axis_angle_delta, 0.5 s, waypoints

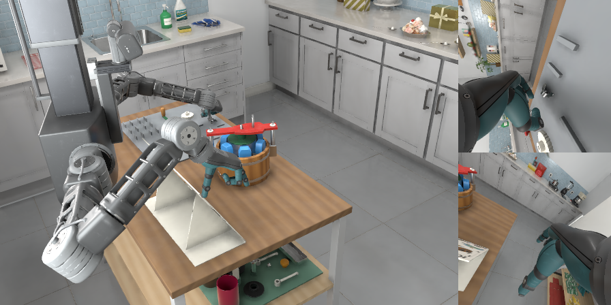R 399 -401 345, 0 0 -100, 98 18 0, 72, tips 15 -12 123, 16 105 124, 7 44 75, -10 40 66. L 483 665 42, -40 63 -67, -89 -44 12, 14, tips 18 -27 106, 17 -67 108, 6 -43 74, -10 -40 66. Base. Camera 266 -1372 1035, 13 85 -51, 98 -18 -6

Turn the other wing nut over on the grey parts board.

right position: 0.0 0.0 0.0; gripper: 7.1; thumb: 0.0 0.0 0.0; index: 0.0 0.0 0.0; middle: 0.0 0.0 0.0; ring: 0.0 0.0 -0.1
left position: 0.9 -0.5 0.0; rotation: -0.52 -0.08 -0.85 33.2; gripper: 1.4; thumb: 0.0 0.0 0.0; index: 0.0 0.0 0.0; middle: 0.0 0.0 0.0; ring: 0.0 0.0 -0.1
base: 0.0 0.0 0.0
